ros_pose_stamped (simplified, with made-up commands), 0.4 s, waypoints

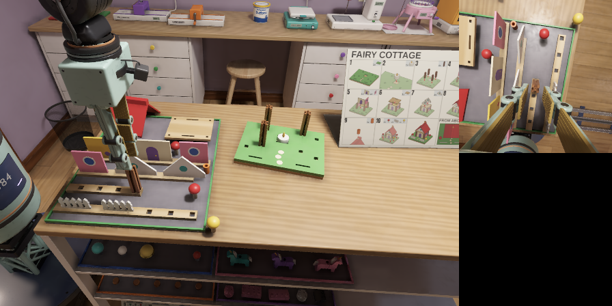R 545 -46 143, 0 0 -100, 0 -100 0, 36. Camera 806 -521 578, -3 75 -66, 100 6 2
pose: {position: {x: 0.5448, y: -0.0461, z: 0.1432}, orientation: {x: 1.000, y: 0.000, z: 0.000, w: 0.001}}
gripper: {position: 0.0355}

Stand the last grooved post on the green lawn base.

pose: {position: {x: 0.5447, y: -0.0465, z: 0.1012}, orientation: {x: 1.000, y: 0.001, z: 0.001, w: 0.002}}
